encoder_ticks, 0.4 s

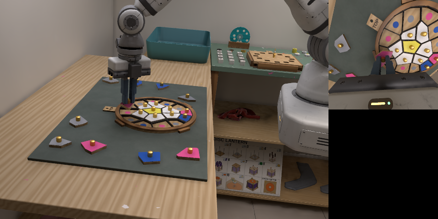R joints -22 41 94 0 45 66, 602 215 78, 0 0 -100, -69 -72 -1, 11. Torso joints 511. Camera 269 1085 447, 23 -89 -39, -96 -28 7
1802,2518,3114,2048,2556,2794,11,511

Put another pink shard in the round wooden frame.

1883,2477,3197,2048,2519,2144,0,511
